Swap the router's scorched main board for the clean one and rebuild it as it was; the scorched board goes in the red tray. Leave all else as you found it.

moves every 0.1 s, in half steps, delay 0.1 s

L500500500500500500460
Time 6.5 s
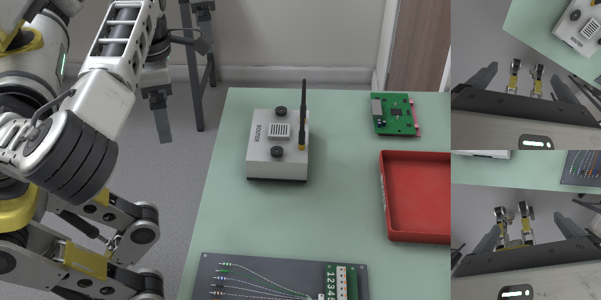C541 R463631423500600500515500401110e449589353 L479630490500600500515500401110e441587551

R504500491 L497500511500502500460
R508500477 L491502528500506500460
R512500463 L483502549500510500460
R516500456 L477502571500514500500
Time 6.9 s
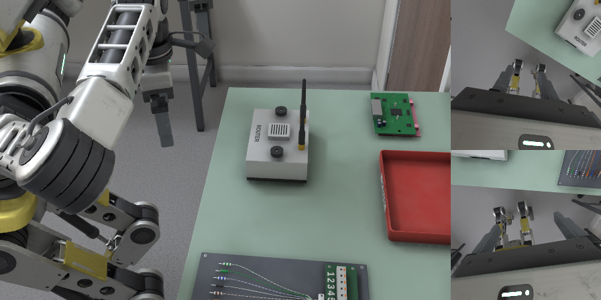C541 R464631418500600500515500401110e447592349 L477630496500600500511500401030e438589556

R514500463 L473502585500516500500
R508500477 L470502590500516500500e441522563
R503500489 L469504592500518500500e438526560
L469504592501518502500e438530553
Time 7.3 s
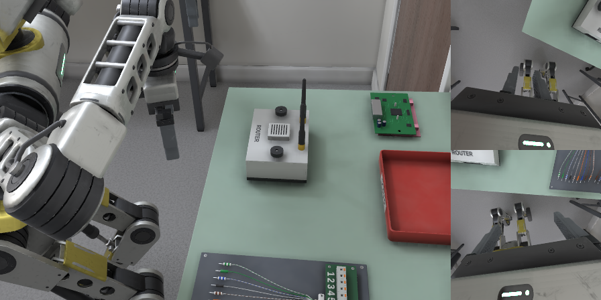C541 R466631412500600500515500401110e445595346 L471631513500600500500500400030e429593567

R502500499 L470502592501518502500e437530548
L470502592502518499500
L472502583502516499500
L476502567501512502500
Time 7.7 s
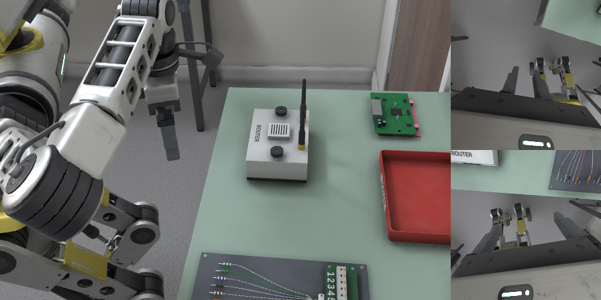C541 R466631412500600500515500401110e445595346 L464632536500600500484500401030e412602580

L484502546501508502500
L491500528502506499500
L496500514
hold
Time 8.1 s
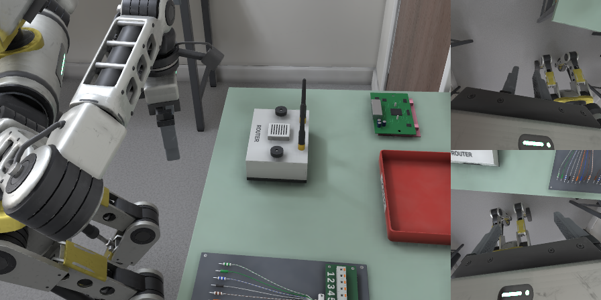C541 R466631412500600500515500401110e445595346 L462632543500600500480500402030e408604582

hold
hold
B501500497
B503500488
B506500476
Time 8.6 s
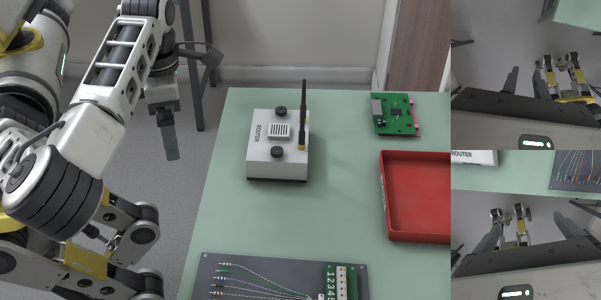C541 R466631412500600500515500401110e445595346 L462632543500600500480500402030e408605582

L502500499 B510500465
R499500498 B513499455
L504500499 B515499445
L501500498 B517499437
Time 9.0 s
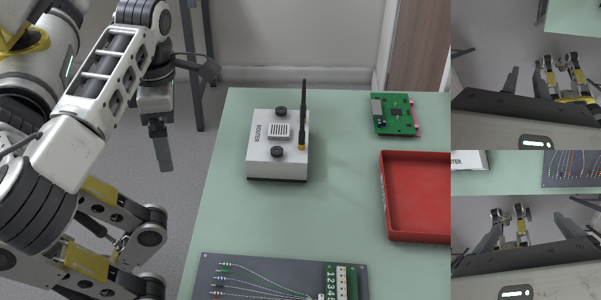C541 R465631404500600500505500400110e437595340 L474632535500600500470500405030e425605579

B519499431
B520499427
B521499425
L499500498 B521498424
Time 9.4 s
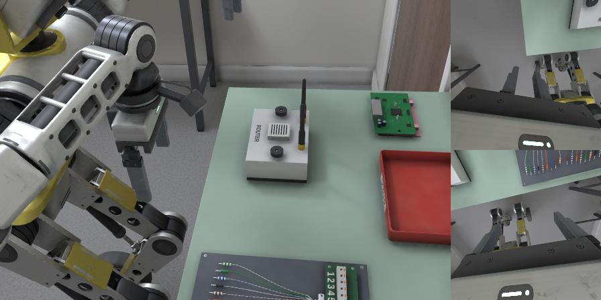C541 R461631388500600500484500401110e420595332 L497632515500600500451500413030e458605568

B520498425
B519499428
R498500501 B518499433
L501500502 B517499439
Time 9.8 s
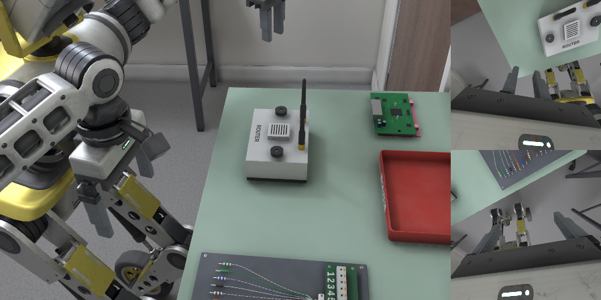C541 R451631371500600500459500409110e395596327 L519632484500600500430500428030e498604543

B514499448
B511499457
R501500502 B509500468
B506500479
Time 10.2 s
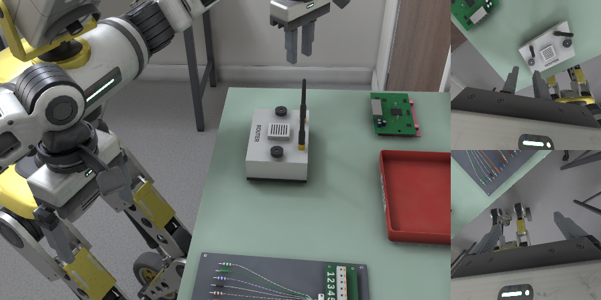C541 R444631362500600500446500416110e383596327 L527632463500600500420500440030e514604527

L501500502 B503500490
L499500504
hold
L500500500
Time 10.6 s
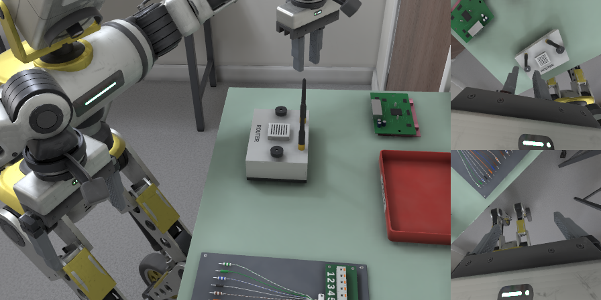C541 R442631361500600500443500418110e381595327 L529632460500600500418500442030e516605525

R502500499
hold
hold
hold
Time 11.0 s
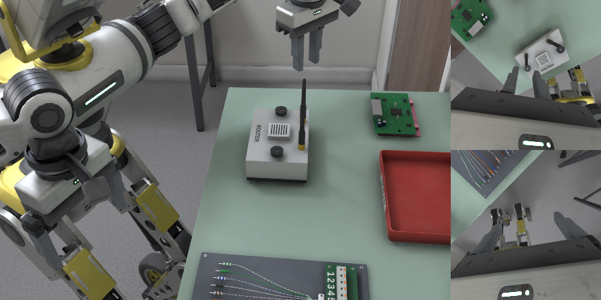C541 R443631361500600500443500418110e382595327 L529632460500600500418500442030e516605525

L498516501500496500500
L498534499500494500500
L498550499500494500500
L498558501500494500500
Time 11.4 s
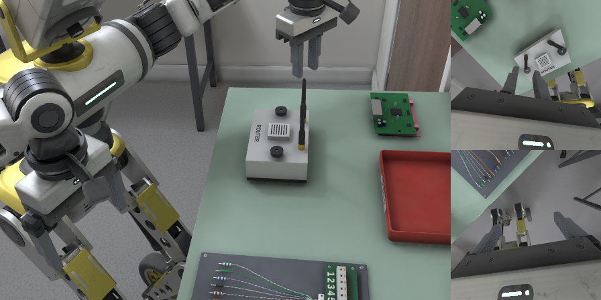C541 R443631361500600500443500418110e382595327 L528637460500600500420500440030e516606526

L498572501
L500580500
L500570500
L500550500
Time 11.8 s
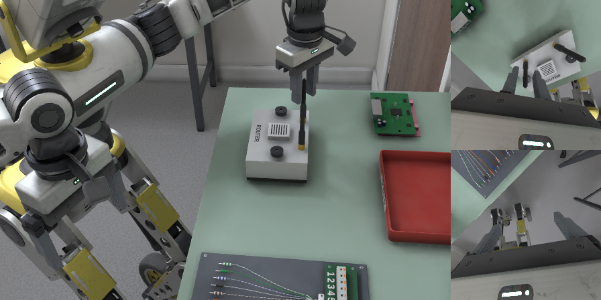C541 R443631361500600500443500418110e382595327 L528653460500600500421500438030e515612529

L500532500
L500520500
L500510500
hold
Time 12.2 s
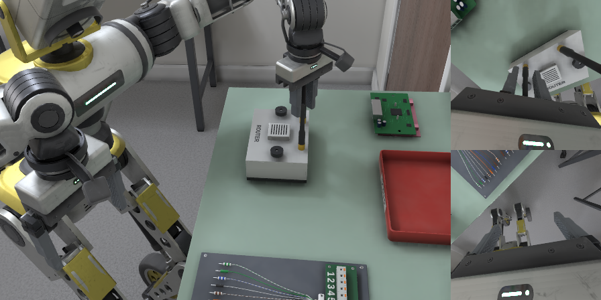C541 R443631361500600500443500418110e382595327 L528660460500600500421500438030e515614530

hold
L500500500500500500470
hold
hold
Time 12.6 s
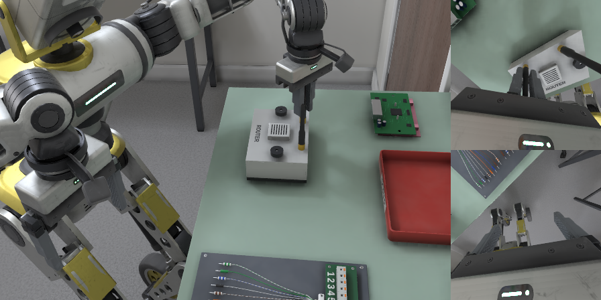C541 R443631361500600500443500418110e382595327 L528660460500600500422500438012e515614530

hold
L500500500500494500500
L500500500500466500500
L500500500500442500500e499492498
